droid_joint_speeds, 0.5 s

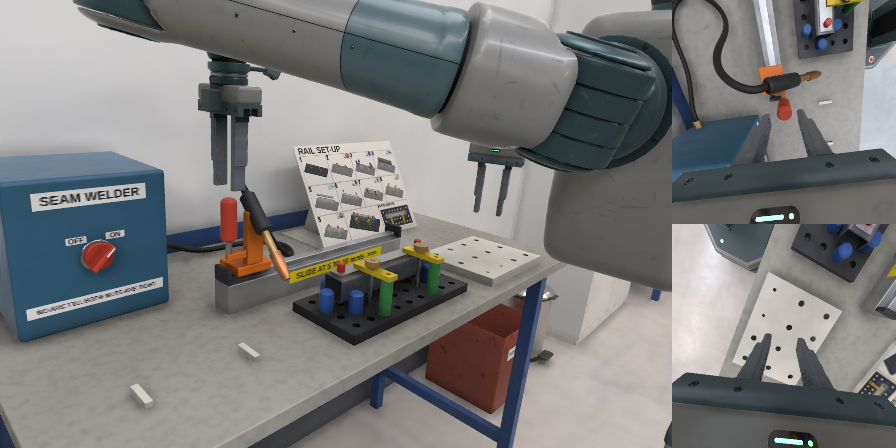R joints 81 74 -83 127 -93 90 125, 450 -397 158, 0 0 -100, 96 30 0, 44. L joints 106 43 -102 97 102 -88 -37, 627 257 262, 0 0 -100, -100 1 0, 46. Torso joints 774. Base. Camera -98 726 444, 67 -69 -28, -71 -71 6

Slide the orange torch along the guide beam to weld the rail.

[0.00, 0.00, 0.00, 0.00, 0.00, 0.00, 0.00, 0.66, -0.14, 0.01, -0.07, 0.04, -0.13, 0.16, 0.03, 0.64, 0.001, 0.000, 0.000, 0.000]
